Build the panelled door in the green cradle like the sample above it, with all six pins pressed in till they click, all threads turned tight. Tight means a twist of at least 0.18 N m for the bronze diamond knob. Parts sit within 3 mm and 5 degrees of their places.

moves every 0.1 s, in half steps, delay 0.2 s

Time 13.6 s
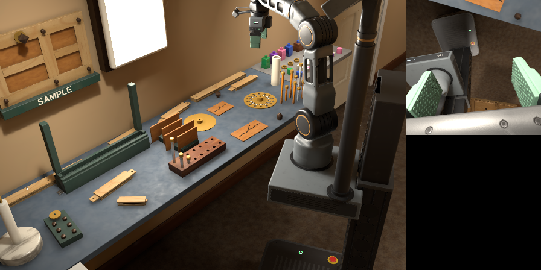C534 R548670660500600499534500594094e587633586

hold
B502500503
B509500511
B518500524
B527501537
R496500499 B535502547
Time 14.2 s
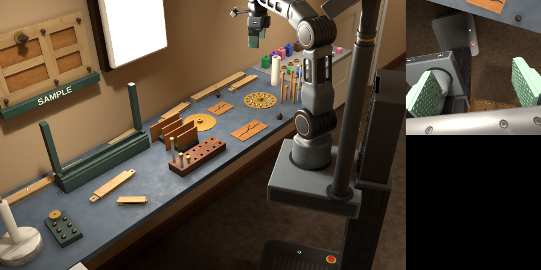C534 R542670660500600499531501595094e583633587

B542502555
B549503562
B555503570
R496502499 B558504574
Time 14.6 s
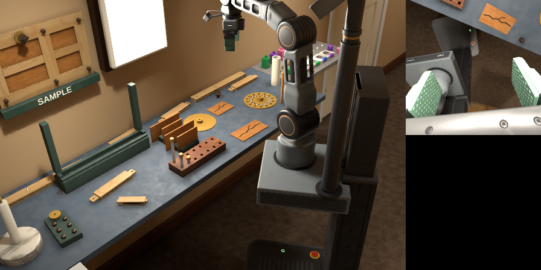C534 R512670653500600499516501599094e564633588

B561504577
B562505581
R498500498 B561505578
B560505576
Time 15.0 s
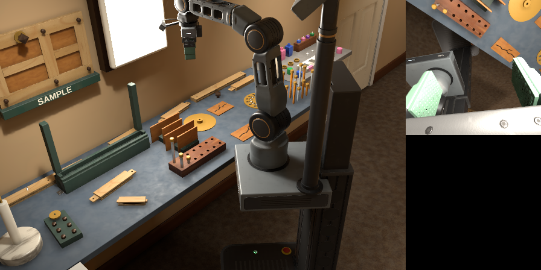C534 R476670638501600499496501600094e544633586

B557504571
B552504566
B546503558
B540502549
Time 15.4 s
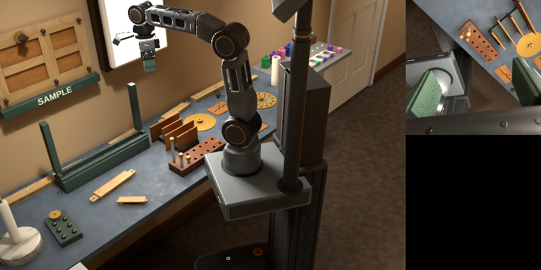C534 R440670613501600500473501596094e518633577

B532502539
B524501531
B515501518
R505498503 B506501508
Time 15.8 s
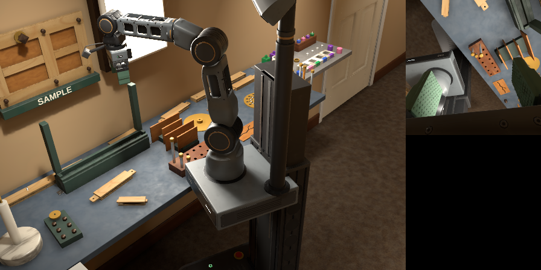C534 R419670592501600500459500591094e499633567

R501500504 B496501509
B486500520
B476500537
B466499552
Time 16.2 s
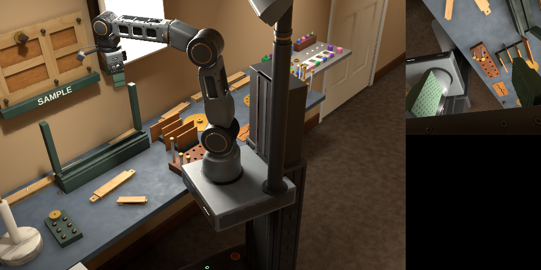C534 R419670590501600500457501590094e500633567

R504498499 B459498563
B453497571
B448496577
B445496580
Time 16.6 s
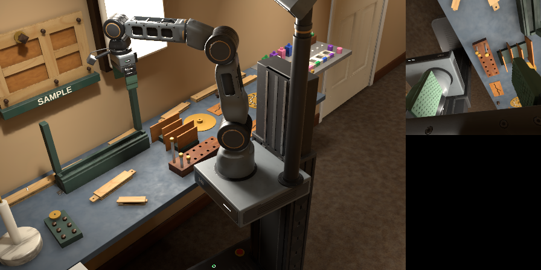C534 R432670581501600500443501582094e515633571

B444495581
B445495580
R500500500 B448496574
B452496565
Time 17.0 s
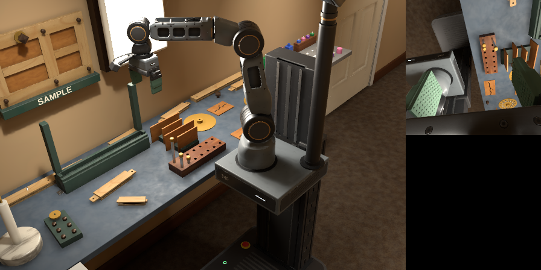C534 R452670573501600500425500566094e535633582

B458497557
B466497547
R498500500 B475498532
B484499519
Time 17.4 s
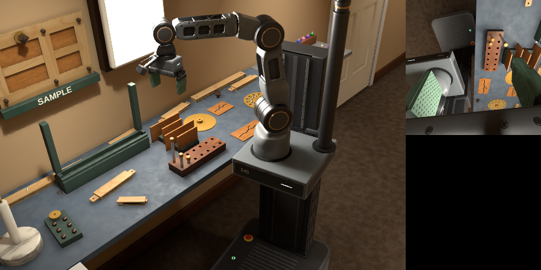C534 R469670570501600500415500552094e549633593

B493499505
R498500498 B491499494
B480499484
B465500473
